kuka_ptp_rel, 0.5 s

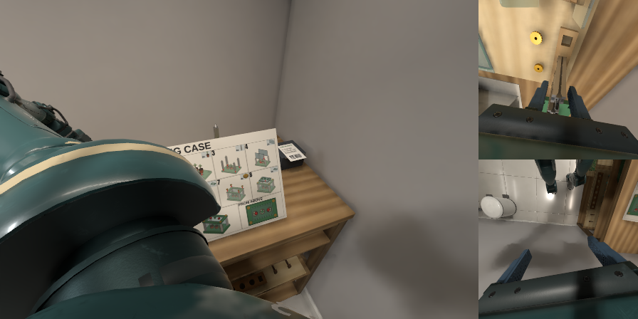R joints 131 39 -94 113 -52 97 -104, 329 -125 383, 0 0 -100, 0 100 0, 110. L joints 54 121 -119 52 -13 69 64, -15 756 127, 31 -10 -94, 31 95 0, 39. Torso joints 479. Base. Head 53 38. Camera 81 69 539, 47 62 -62, 80 -61 0

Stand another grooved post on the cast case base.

L: PTP_REL {A1 0.09, A2 0.01, A3 -0.08, A4 -0.05, A5 0.06, A6 0.08, A7 -0.08}
L: GRIP(0.0)
